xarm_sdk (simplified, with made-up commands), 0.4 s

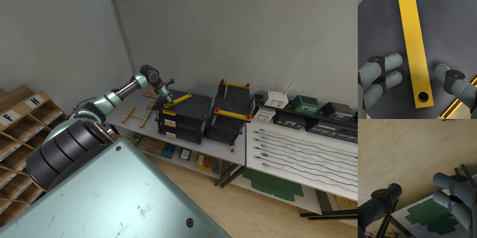R 226 -300 952, 9 -15 -98, 21 97 -13, 36, tips 0 -27 145, 12 26 147, -12 26 147. L 536 475 1159, 44 -11 -89, -47 -87 -12, 38, tips 0 29 146, 12 -25 147, -12 -26 146. Base. Head 40 50. Camera 109 51 1681, 49 41 -77, 64 -77 0
right.set_servo_cartesian([226.1, -300.5, 951.7, -172.7, 7.1, 168.7])
right.set_gripper_position(242)
right.move_thumb(0.0, -27.1, 145.4)
right.move_index(11.5, 25.8, 146.5)
right.move_middle(-11.5, 25.8, 146.5)
left.set_servo_cartesian([536.4, 475.3, 1159.1, -172.2, -26.1, -31.8])
left.set_gripper_position(253)
left.move_thumb(0.0, 29.1, 145.8)
left.move_index(11.5, -25.3, 146.7)
left.move_middle(-11.5, -25.7, 146.4)
base.move(0.0, 0.0, 0.0)
head.move(40.0, 50.1)

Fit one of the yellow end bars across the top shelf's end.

right.set_servo_cartesian([227.1, -300.7, 951.3, -172.8, 7.0, 168.6])
right.set_gripper_position(245)
right.move_thumb(0.0, -27.4, 145.5)
right.move_index(11.5, 26.3, 146.6)
right.move_middle(-11.5, 26.3, 146.6)
left.set_servo_cartesian([575.0, 467.6, 1171.8, -177.0, -12.8, -19.3])
left.set_gripper_position(197)
left.move_thumb(0.0, 22.7, 143.9)
left.move_index(11.5, -21.0, 145.6)
left.move_middle(-11.5, -21.8, 145.3)
base.move(0.1, 0.1, 0.0)
